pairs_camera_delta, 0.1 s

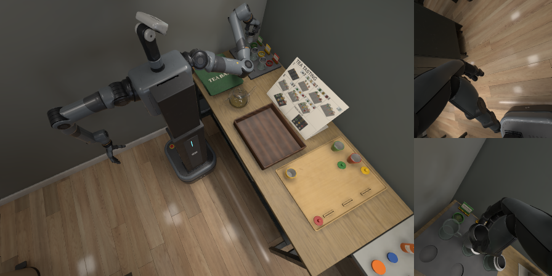R 312 -743 1364, 5 43 90, 87 -47 18, 37, tips 17 19 124, 26 71 125, 6 72 124, -13 42 57. L -639 115 1424, 54 22 81, 44 -90 -5, 96, tips 17 13 122, 29 -106 123, 6 -107 125, -18 -107 121. Base. Camera 2000, -4 -41 -91

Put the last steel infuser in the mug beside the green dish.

R: position x=-5 y=-36 z=+31 rotation rx=+0.7 ry=-0.5 rz=-2.6 grip=-15 thumb thumb_x=+2 thumb_y=+17 thumb_z=-3 index index_x=-1 index_y=-9 index_z=-2 middle middle_x=+0 middle_y=-6 middle_z=-2 ring ring_x=+0 ring_y=-1 ring_z=+0 | L: position x=+0 y=+0 z=+0 | base forward=+0 left=+0 turn_left=+0.0
